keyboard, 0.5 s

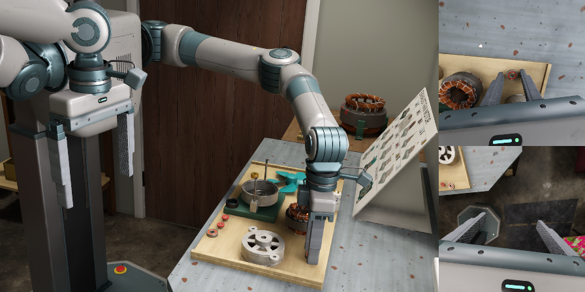R -192 372 701, 0 100 0, -54 0 -84, 128. L 228 609 858, 0 100 0, -9 0 -100, 41. Base. Camera 635, 1 39 92, 100 -4 0

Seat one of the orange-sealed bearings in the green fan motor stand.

L> r7 w1 x40
